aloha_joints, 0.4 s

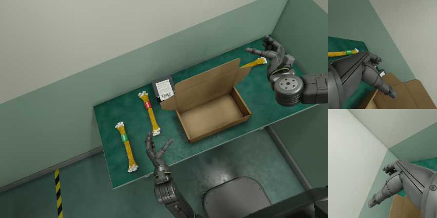R joints 148 29 -133 116 -129 73 27, 595 -150 452, 94 32 -10, 29 -93 -24, 81, tips 13 -10 103, 18 89 104, 3 90 105, -11 90 102, -24 88 86. L joints 2 10 25 142 35 -65 91, 482 280 268, 75 -66 3, -65 -72 24, 81, tips 13 10 103, 18 -89 104, 3 -89 105, -11 -90 102, -24 -88 86. Torso joints 686. Base. Camera 258 233 1002, 41 -1 -91, -35 -93 -14
[0.034, 0.176, 0.434, 2.472, 0.612, -1.141, 1.593, 1.00, 0.013, 0.010, 0.103, 0.018, -0.089, 0.104, 0.003, -0.089, 0.105, -0.011, -0.090, 0.102, -0.024, -0.088, 0.086, 2.584, 0.507, -2.313, 2.023, -2.248, 1.270, 0.475, 1.00, 0.013, -0.010, 0.103, 0.018, 0.089, 0.104, 0.003, 0.090, 0.105, -0.011, 0.090, 0.102, -0.024, 0.088, 0.086, 0.686, 0.000, 0.000, 0.000]

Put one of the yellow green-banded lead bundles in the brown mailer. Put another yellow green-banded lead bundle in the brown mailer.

[-0.037, 0.203, 0.414, 2.432, 0.570, -1.013, 1.550, 0.96, 0.013, 0.005, 0.104, 0.018, -0.084, 0.105, 0.003, -0.084, 0.105, -0.011, -0.085, 0.102, -0.024, -0.085, 0.088, 2.508, 0.569, -2.277, 1.934, -2.168, 1.124, 0.408, 0.96, 0.013, -0.005, 0.104, 0.018, 0.084, 0.105, 0.003, 0.085, 0.105, -0.011, 0.085, 0.102, -0.024, 0.085, 0.088, 0.686, 0.000, 0.000, 0.000]
